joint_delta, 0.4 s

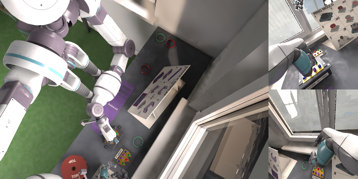R joints -6 126 -43 118 77 36 73, 460 -496 306, 19 68 -71, 97 -26 0, 12, tips 24 35 133, 26 81 135, 9 54 93. L joints 42 2 -92 103 -20 -70 74, 355 -384 67, 22 -28 -93, -82 47 -33, 0, tips 30 -55 100, 26 -60 154, 9 -54 93. Torso joints 549. Camera 513 -391 1420, -9 26 -96, 96 29 -1

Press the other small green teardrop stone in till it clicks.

R505504497503501503499499t500500500i500500500m500500500 L514506500520516481493500t500500499i500502499m500500500 T499
